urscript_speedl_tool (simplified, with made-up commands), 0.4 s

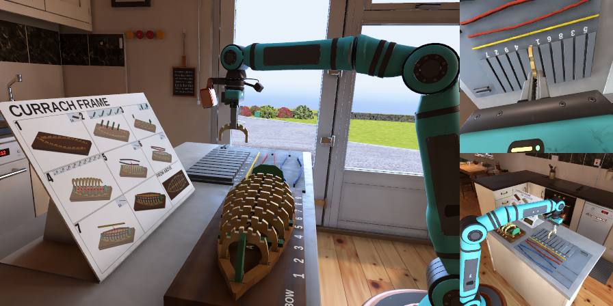R 20 156 1073, 0 100 0, -21 0 -98, 5. Camera 309, 1 23 97, 100 -3 0

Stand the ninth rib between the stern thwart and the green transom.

speedl(in_tool([0.095, 0.204, -0.030, 0.00, 0.00, 0.00]), a=5)
rq_move(255)
